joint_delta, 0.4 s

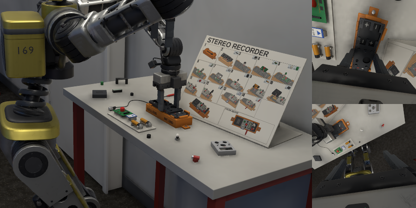R joints 129 45 -93 120 -54 98 -104, 308 -147 327, 0 0 -100, 0 -100 0, 110. L joints 98 17 -117 97 -85 65 1, 418 44 46, 0 0 -100, 97 24 0, 55. Torso joints 391. Base. Camera -181 -1461 615, 32 89 -33, 94 -33 4

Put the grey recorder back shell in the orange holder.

L498499500497502500497511 B500500500
